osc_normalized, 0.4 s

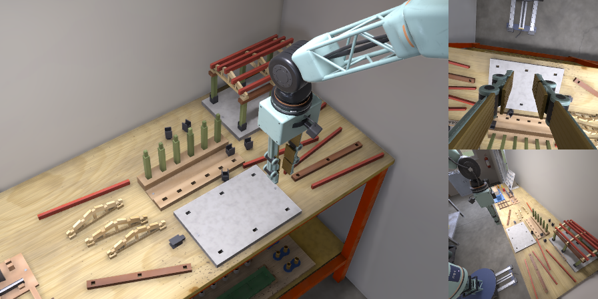R 655 75 326, 0 -2 -100, 0 100 -2, 38. Base. Camera 61 730 1379, 52 -41 -75, -60 -80 3

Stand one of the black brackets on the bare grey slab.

[-0.019, 0.103, 0.008, 0.000, 0.000, 0.000, 0.57, 0.000, 0.000, 0.000]
